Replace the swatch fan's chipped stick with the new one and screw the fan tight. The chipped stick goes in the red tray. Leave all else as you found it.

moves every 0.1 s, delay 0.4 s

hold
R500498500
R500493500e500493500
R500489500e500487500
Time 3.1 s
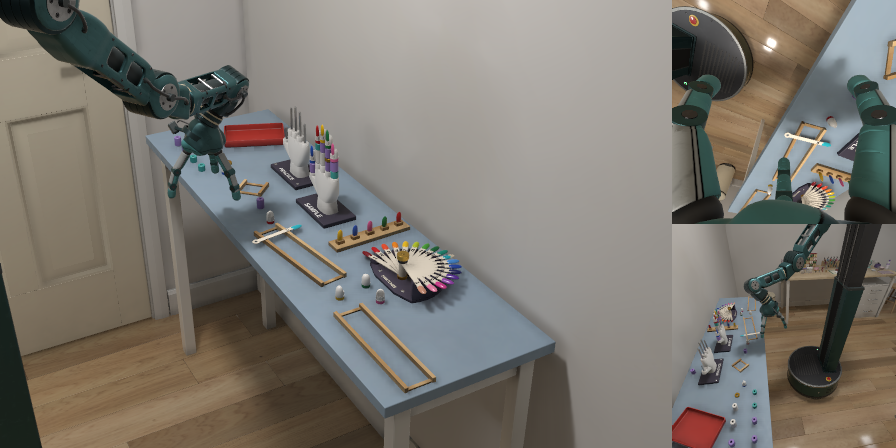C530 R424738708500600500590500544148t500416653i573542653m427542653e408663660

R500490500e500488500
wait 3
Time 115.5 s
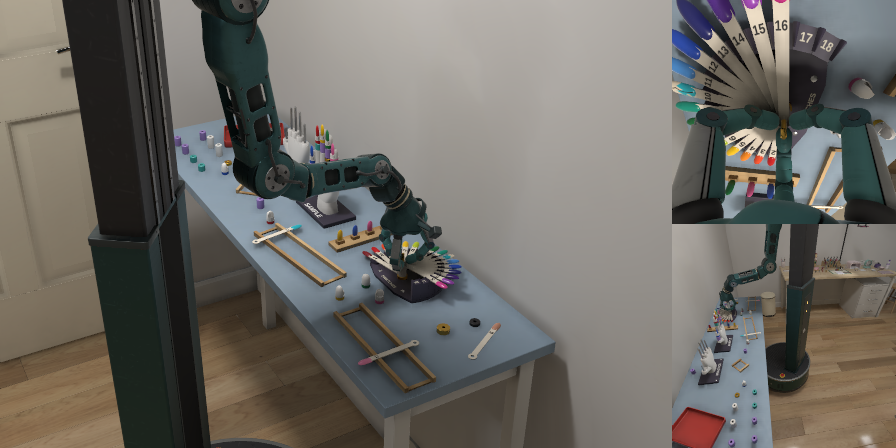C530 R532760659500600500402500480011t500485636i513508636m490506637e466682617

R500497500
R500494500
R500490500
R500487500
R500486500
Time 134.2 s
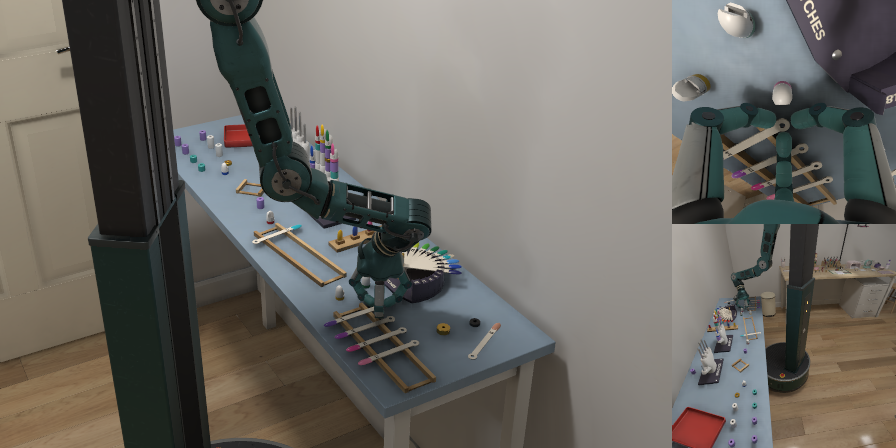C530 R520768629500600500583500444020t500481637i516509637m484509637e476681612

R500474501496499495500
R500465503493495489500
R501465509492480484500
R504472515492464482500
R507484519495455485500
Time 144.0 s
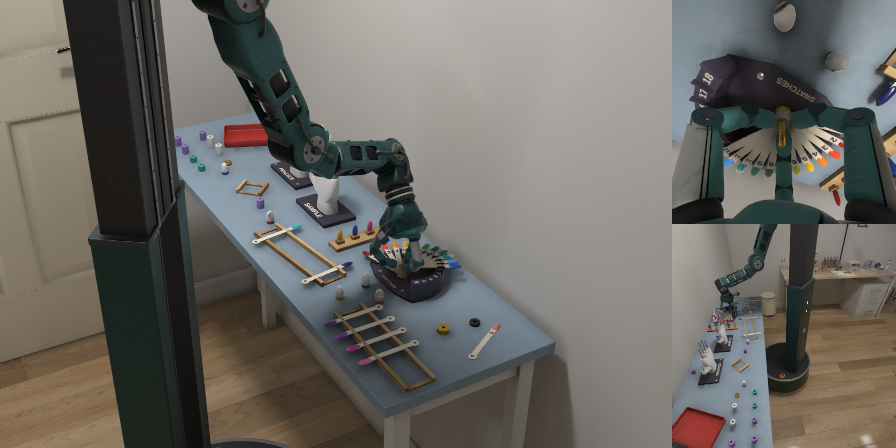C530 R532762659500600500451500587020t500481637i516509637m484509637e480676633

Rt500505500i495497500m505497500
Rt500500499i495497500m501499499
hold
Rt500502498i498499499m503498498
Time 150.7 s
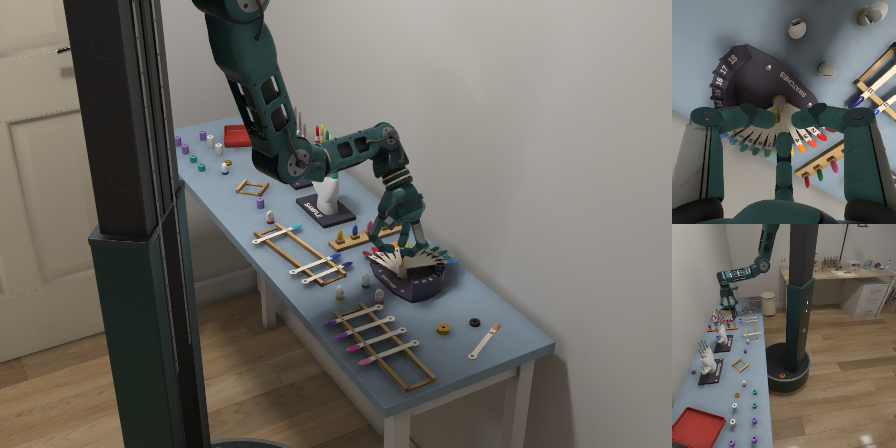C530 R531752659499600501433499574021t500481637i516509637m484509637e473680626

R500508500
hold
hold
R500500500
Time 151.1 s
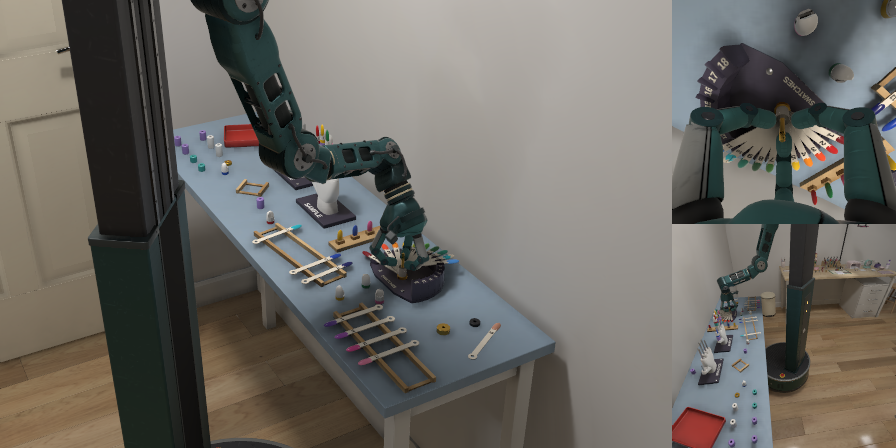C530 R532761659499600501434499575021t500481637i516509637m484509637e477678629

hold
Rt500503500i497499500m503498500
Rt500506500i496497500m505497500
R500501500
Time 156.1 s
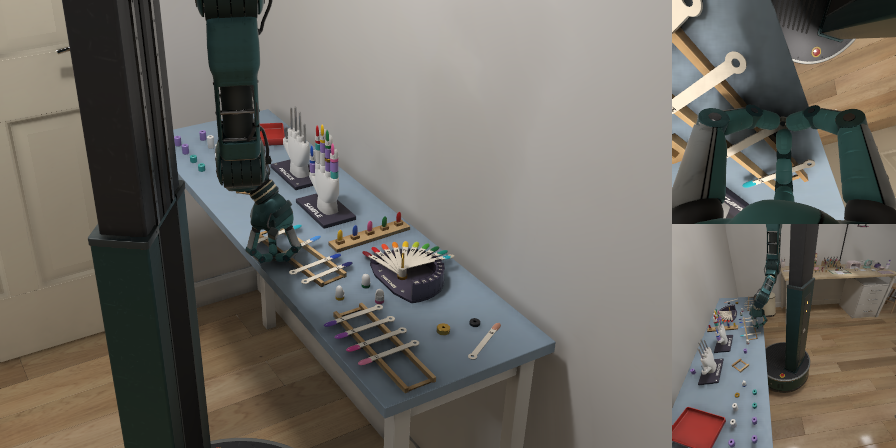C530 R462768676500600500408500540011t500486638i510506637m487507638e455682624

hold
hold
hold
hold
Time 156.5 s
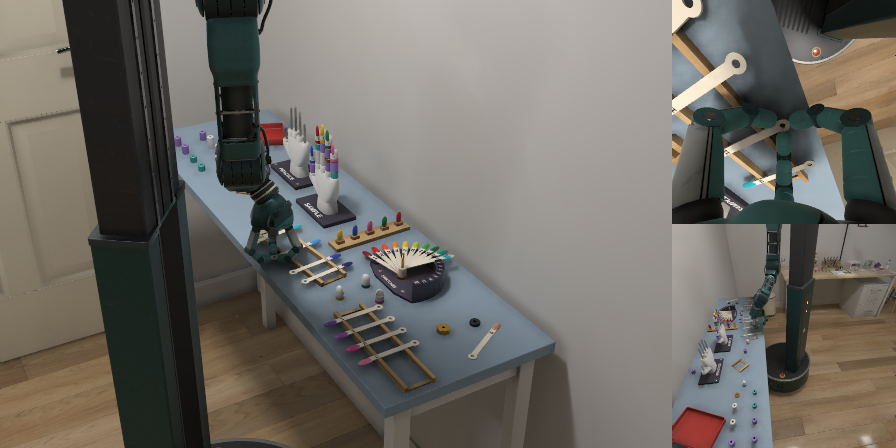C530 R462768676500600500408500540019t500482637i514508637m484509638e455682624

R500493500
R500485500
R501473500
R504465499
R518465494500501500500
R535471490500503500500
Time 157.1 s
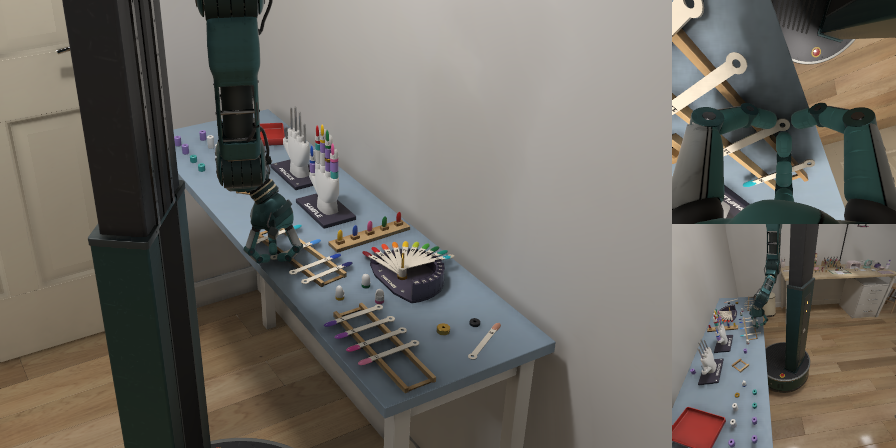C530 R462767676500600500408500540020t500482637i516509637m484509637e455682623

R550483487500505500500
R558495485500506499500
R562500484500506499500
R562501483499506499500
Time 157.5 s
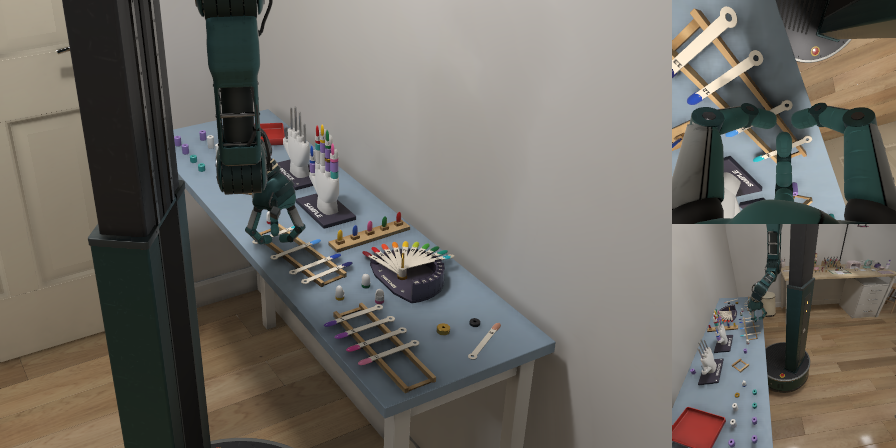C530 R464755675500600500408500540020t500482637i516509637m484509637e456683617

R562500483499506499500
R562500484500506499500
R562500484500505499500
R560501484500505499500
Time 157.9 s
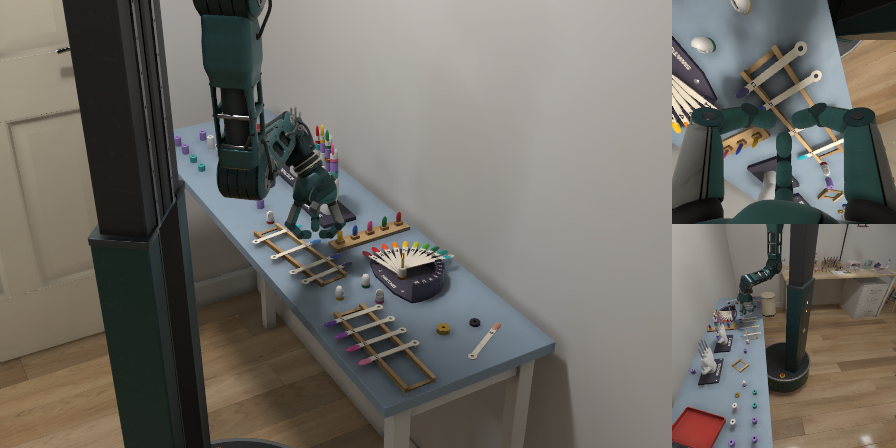C530 R489749669499600501412499548020t500482637i516509637m484509637e458683614

R549507487500505499500
R536514491
R519518496500502499500
R506519499
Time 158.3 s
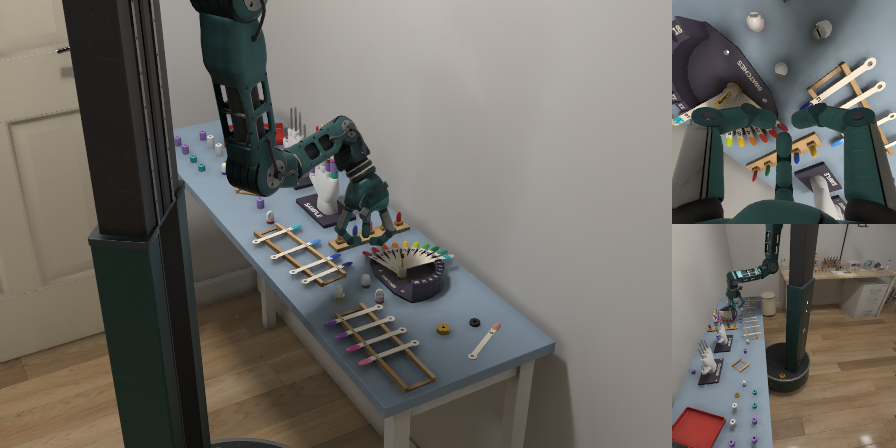C530 R516749662499600500417499555020t500482637i516509637m484509637e463682619

R500520501
R499520501
R500515500
R500508500
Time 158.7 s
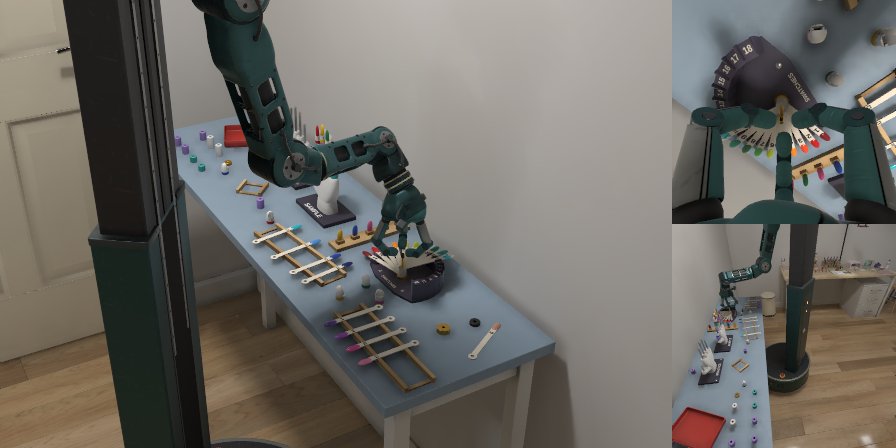C530 R532754658499600500420499560020t500482637i516509637m484509637e472680625

R500503500
hold
hold
R500501500t500504500i497498500m503498500
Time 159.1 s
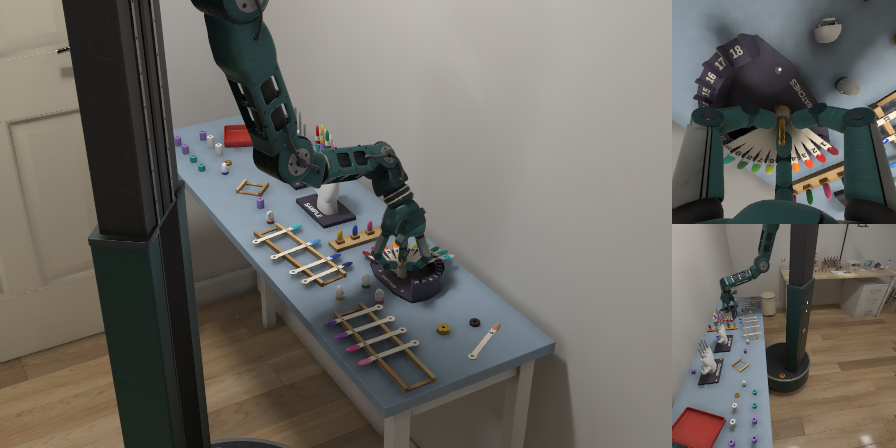C530 R532762659499600500420499560020t500482637i516509637m484509637e474679627

Rt500506500i495497500m505497500
R500501500
Rt500505500i495497500m505497500
Rt500500499i495497500m501500499
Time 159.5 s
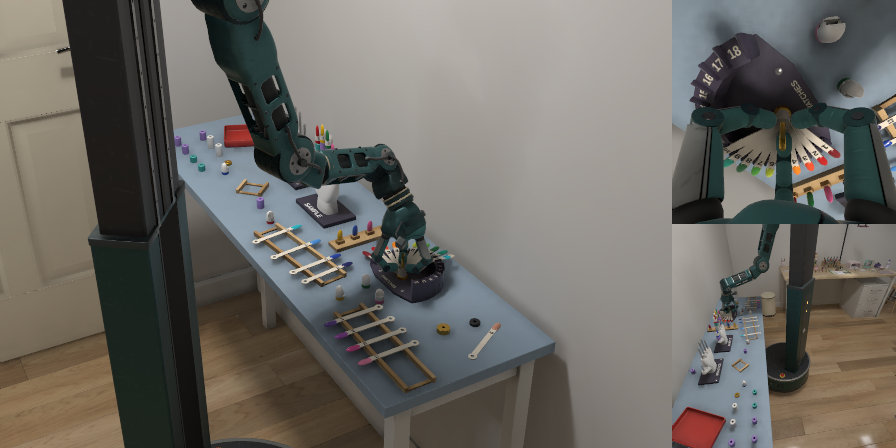C530 R532763659500600500420499560020t500482637i516509637m484509637e474679627

Ri495497500
Rt500502497i499499498m503498497
hold
R501500500t500503499
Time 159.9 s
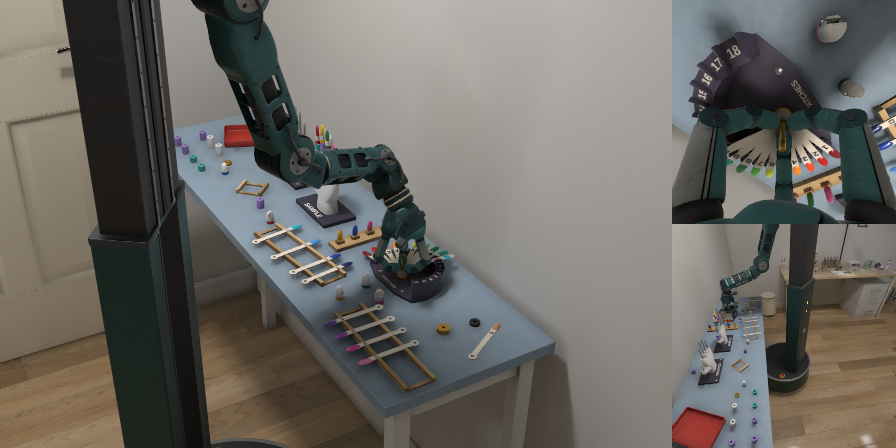C530 R532763659500600501420499560012t500485638i511506637m487508638e474679627

R500497500
R500494500
R500490500
R500487500
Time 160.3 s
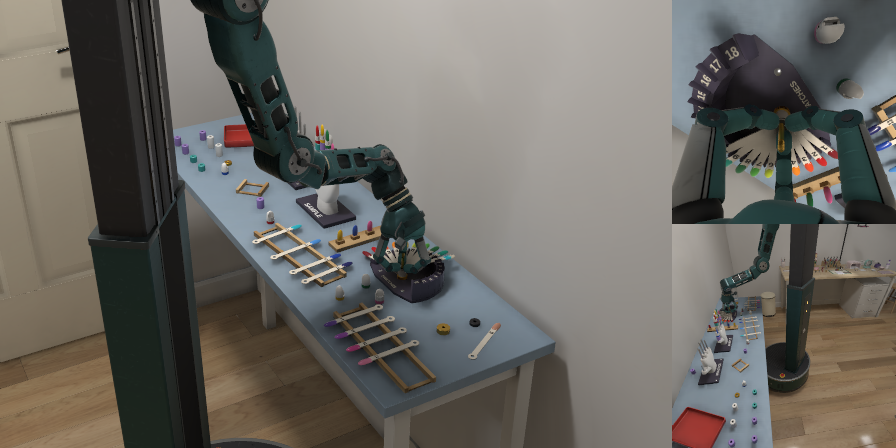C530 R532763659500600500420499560011t500485637i509505636m486508637e474679627

R500486500
R500486500
R500487500
R500487500
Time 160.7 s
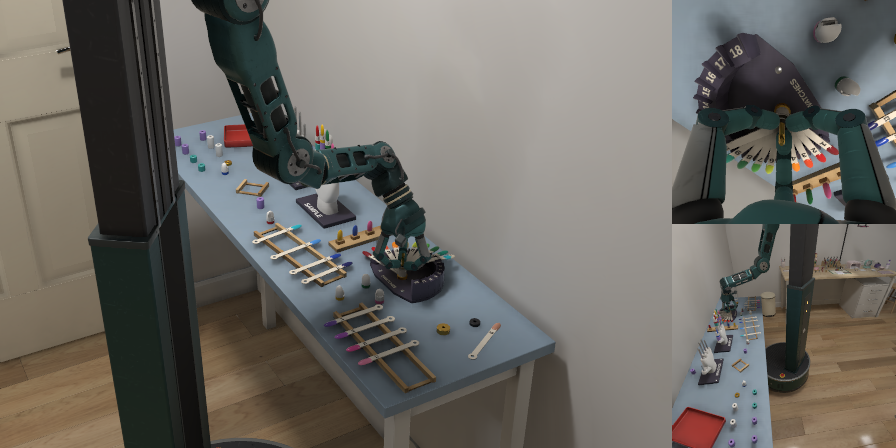C530 R532761659500600500420499560011t500486638i510506636m487508637e473680626

R500487500
R500489500
R500493500
hold
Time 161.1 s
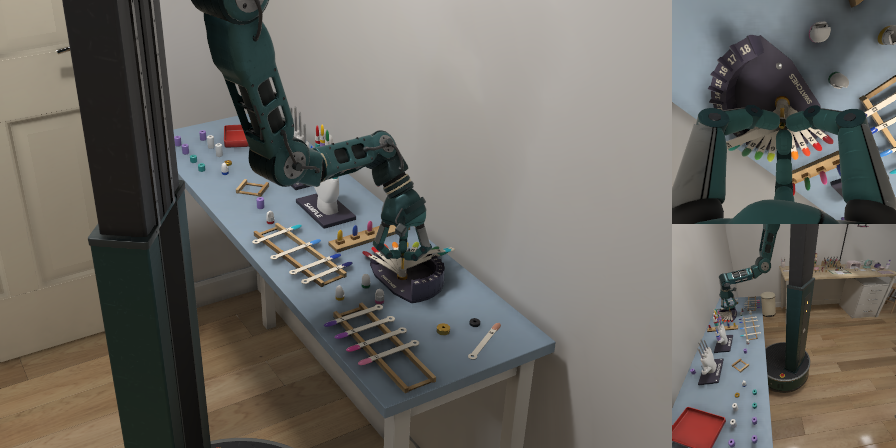C530 R532755659500600500420499560011t500486637i510506636m487508637e472680625

hold
hold
R489495504500499500500
R476491508500498500500
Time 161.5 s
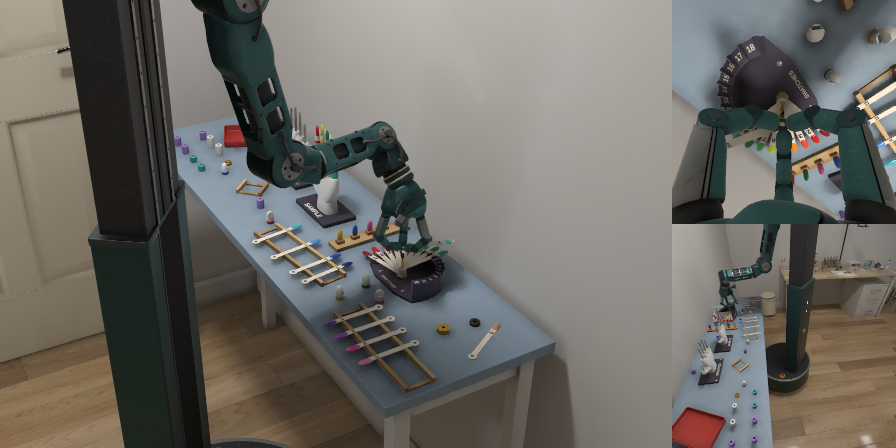C530 R532750659500600500420499560011t500486637i510506636m487508637e471681624

R466494512500497500500
R461498514500496500500
R459500515500496500500
R459500515500497500500
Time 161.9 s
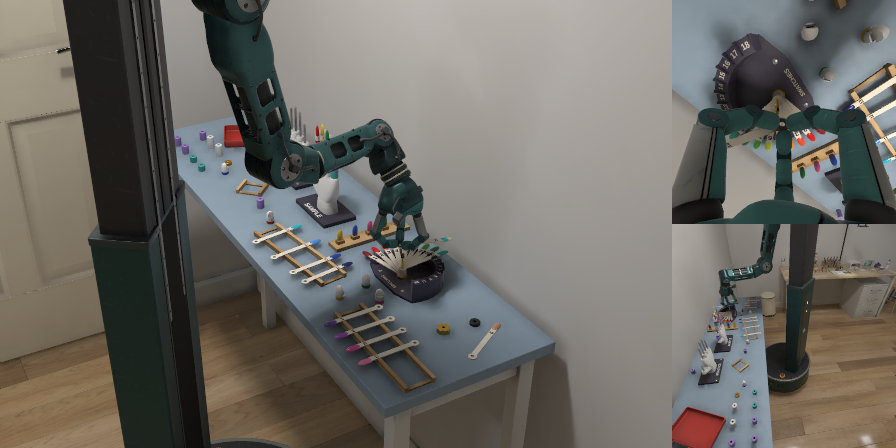C530 R529749660500600500419499559011t500486637i510506636m487508637e470681624

R459500515500497500500
R459501515500496501500
R459500515500496501500
R459500515500497501500
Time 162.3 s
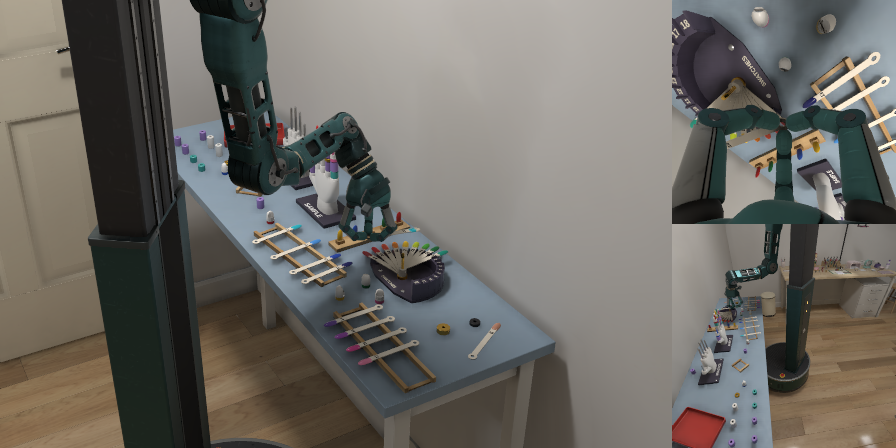C530 R512748666501600500416500555011t500486637i510506636m487508637e463682620

R459500515500497501500
R459500516500496501500
R459500516500496501500
R459501515500497501500
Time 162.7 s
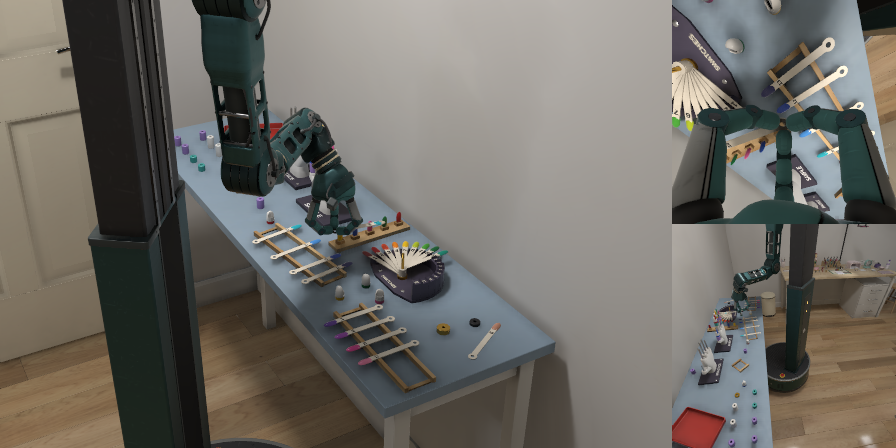C530 R494748672501600500414501550011t500486637i510506636m487507637e459683618

R459500515501497501500
R459502515500496501500
R463511514500496501500
R470523511
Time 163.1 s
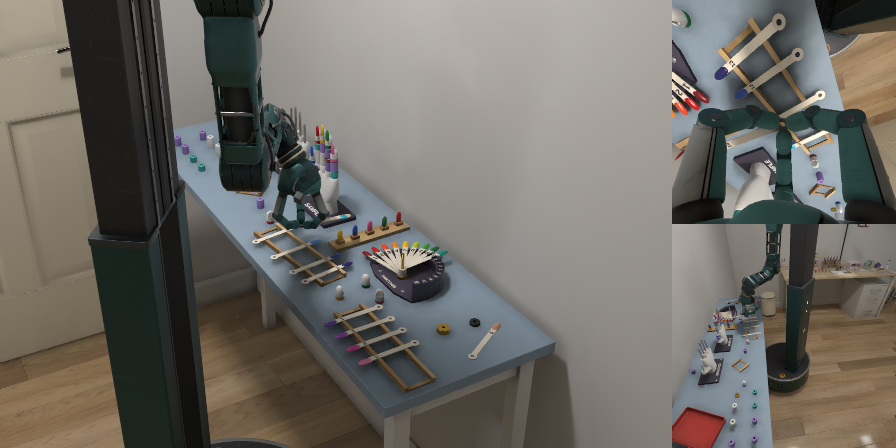C530 R476748678501600500411501546011t500486637i510506636m487507637e457682620

R482532507500499501500
R493534503
R500526500
R501515499
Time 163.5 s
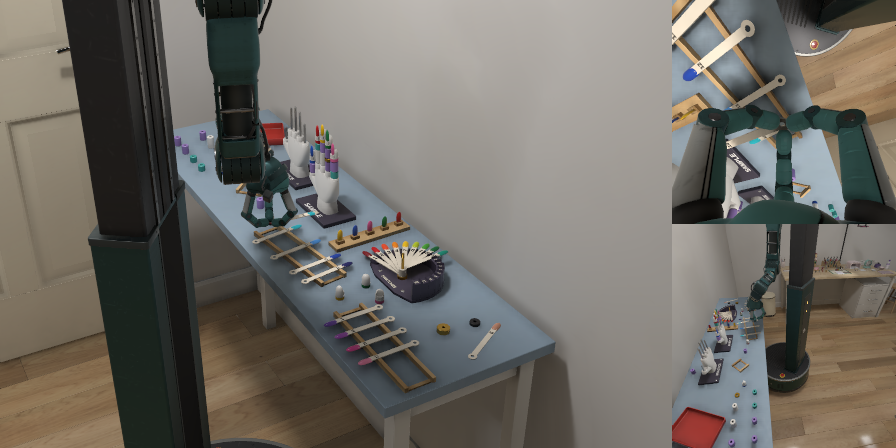C530 R459751684501600500409501541011t500486637i510506636m487507637e454681626

R500510500
R500510500
R500508500
R500505500i500499500m502499499
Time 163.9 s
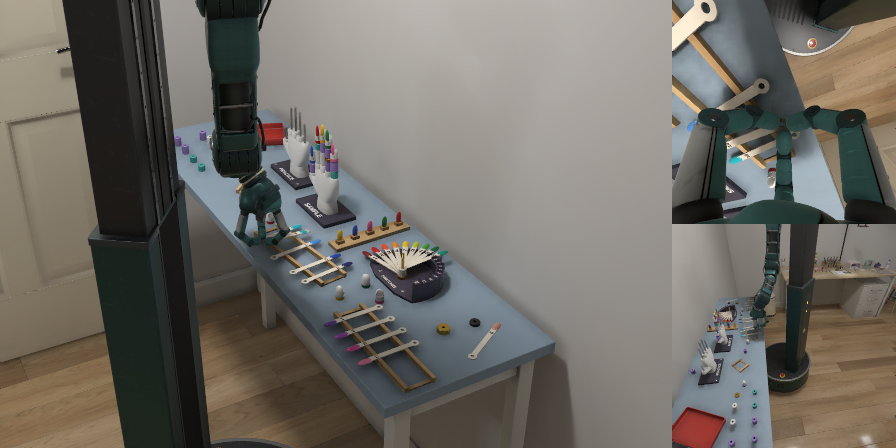C530 R456764685500600499409500540011t500486637i510506636m487507637e452680632

Rt500501500m501500500
R501501500t500499500i501500500m499500500
Rt500498500i502501500m499501500
Rt500497500i503502500m498501500
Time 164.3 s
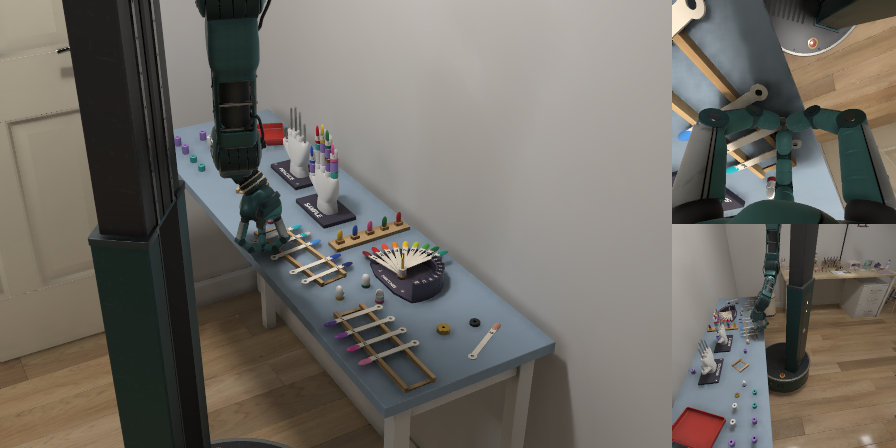C530 R456767685500600500409500541011t500486637i511506636m487507637e451679634

Rt500496500i505503501m496502500
Rt500497499i504502500m498501499
Ri503502500
hold
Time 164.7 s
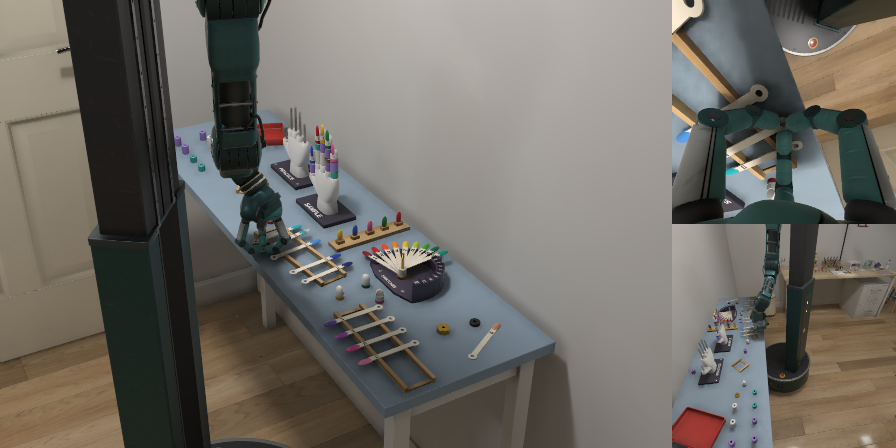C530 R456768685500600500409500540013t500485637i511506636m486508637e451679635

hold
hold
hold
R500493500
R499487501
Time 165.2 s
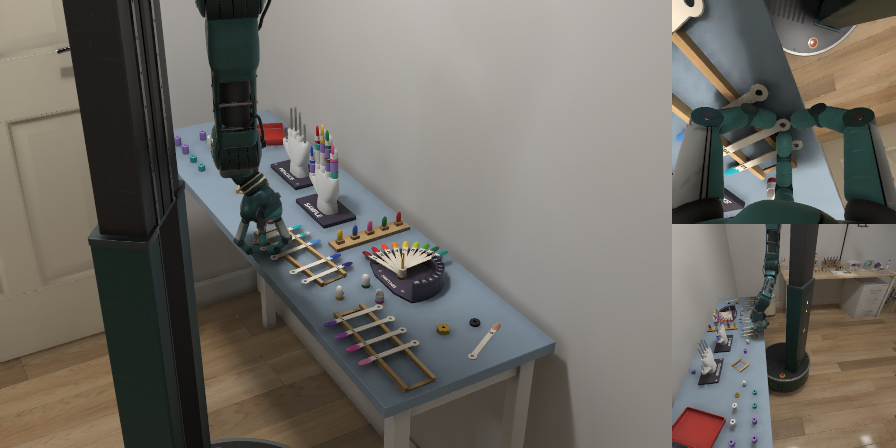C530 R456768685500600500409500540020t500481637i516509636m484509636e451679635

R494488509500499500500
R489491518
R488493521500499500500
R489494517
R494497509
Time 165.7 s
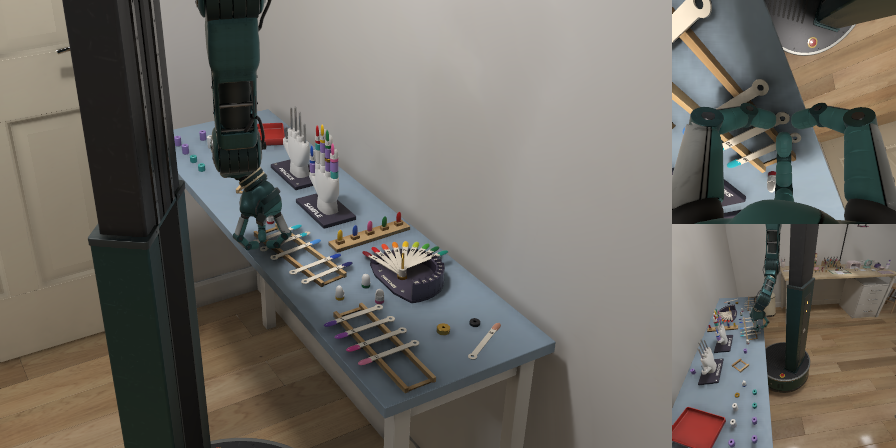C530 R455765685500600500409500540020t500481637i516509636m484509636e452680633

R498499503
hold
hold
R501505498501500499500
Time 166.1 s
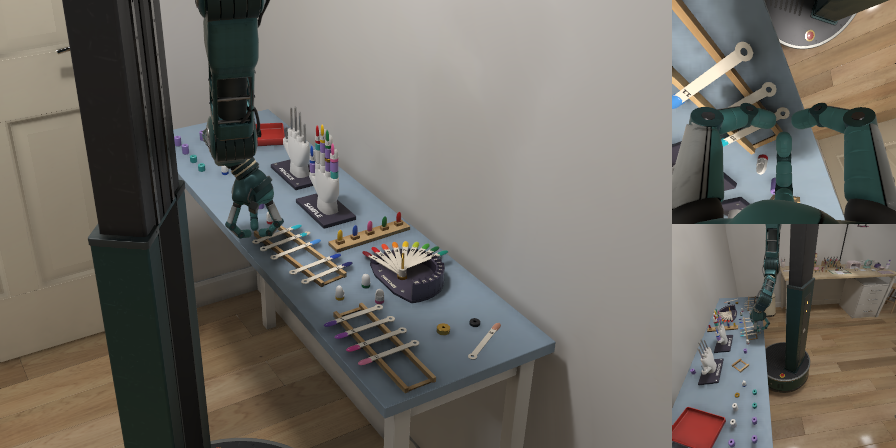C530 R451762692500600500408500539020t500481637i516509636m484509636e449677641

R501511496501500498500
R500513497
R500511499
R500507500
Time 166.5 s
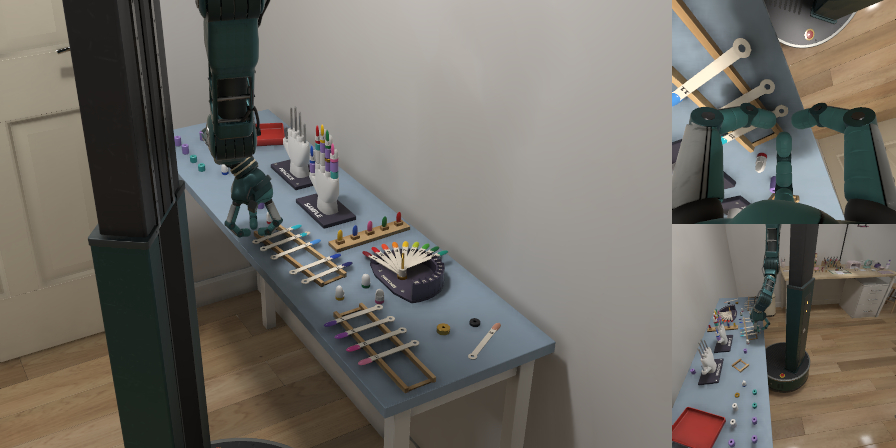C530 R450762693500600500408500539020t500481637i516509636m484509636e449677642

R500505500
hold
hold
hold
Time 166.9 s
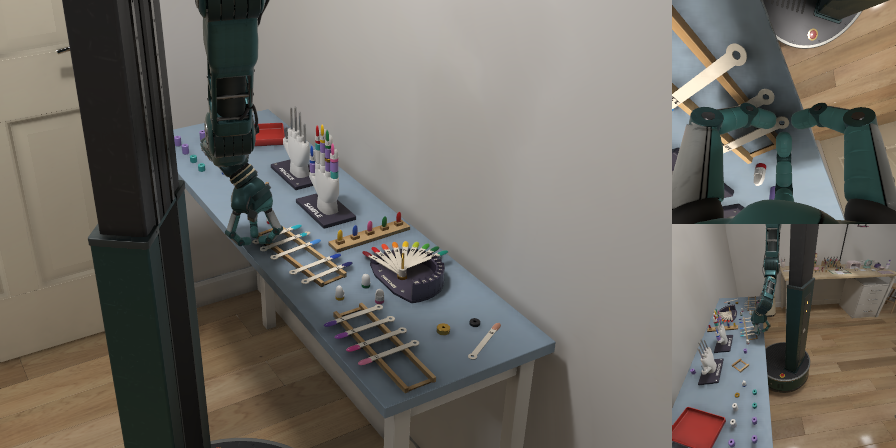C530 R451767692502600501408501539020t500481637i516509636m484509636e448676643

Rt500506500i496498500m504498500
hold
Ri496498500m504498500
Rt500504500i496498500m504498500
Rt500499499i496498500m500500499
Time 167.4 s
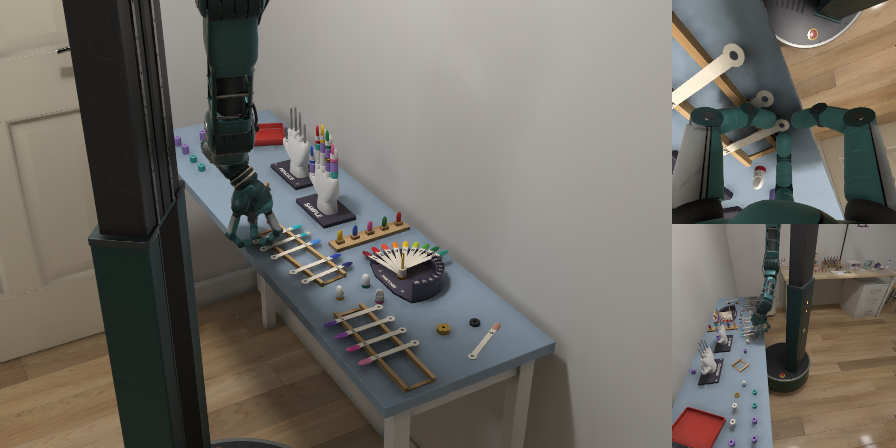C530 R451768692502600501408501539020t500481637i516509636m484509636e448675644

Ri496498500m500500499
Rt500499499i496498500
Ri496498500
Ri496498500
